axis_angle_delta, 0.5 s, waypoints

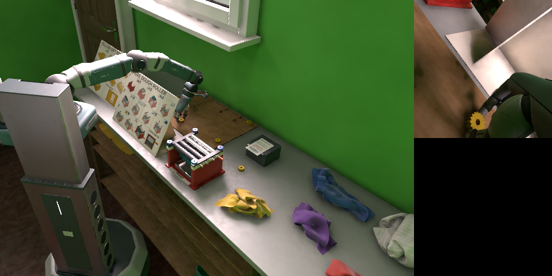R 439 -407 887, 13 7 -99, -82 57 -7, 13, tips 15 27 124, 15 66 125, 7 44 71. Base. Camera -1051 -747 1890, 80 11 -59, 15 -99 2

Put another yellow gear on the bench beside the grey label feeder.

position: -5.6 -6.9 4.2; rotation: 0.00 -0.76 0.65 22.9; gripper: 0.0; thumb: 0.0 0.7 -0.1; index: 0.1 -0.6 -0.1; middle: 0.0 0.0 -0.5
base: 0.0 0.0 0.0
